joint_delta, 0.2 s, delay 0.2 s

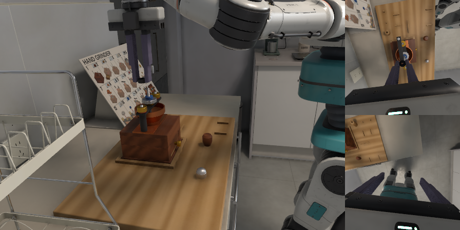R joints 128 13 -85 99 -51 96 -90, 305 7 347, 0 0 -100, 0 -100 0, 128. L joints 95 72 -71 84 89 -114 123, 434 495 245, 0 0 -100, -93 -36 0, 22. Torso joints 394. Base. Camera -36 998 415, 56 -74 -38, -81 -58 -5

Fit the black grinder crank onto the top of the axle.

L486512502540514512530478 B500500500
